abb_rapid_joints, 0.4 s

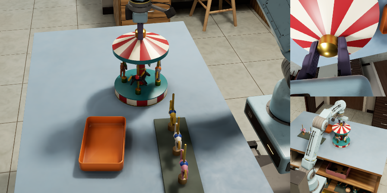R joints 13 26 7 73 -33 98 -25, 592 -77 1046, 0 0 -100, 18 98 0, 32. Torso joints 388. Camera 749 939 1622, -13 -77 -62, -99 17 0
MoveAbsJ [12.9,26.1,7.5,72.6,-33.3,98.2,-25.2], vmax, fine, tool0;
g_MoveTo 32.3;
Set_torso [388.0];

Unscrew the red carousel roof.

MoveAbsJ [19.6,24.9,16.5,75.2,-36.2,97.5,-71.0], vmax, fine, tool0;
g_MoveTo 24.0;
